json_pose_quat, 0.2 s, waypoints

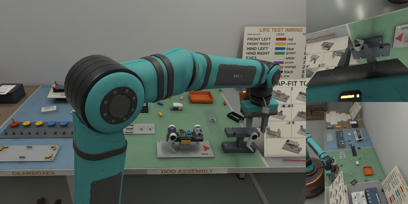R 555 -420 120, 4 -12 -99, -29 95 -12, 41. Camera -208 -238 616, 84 24 -48, 27 -96 0
{"arm": {"position": [0.555, -0.420, 0.120], "rotation": [0.009, -0.149, 0.987, -0.061], "gripper": 0.041}}

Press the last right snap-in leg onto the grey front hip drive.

{"arm": {"position": [0.556, -0.420, 0.102], "rotation": [0.009, -0.152, 0.986, -0.060]}}
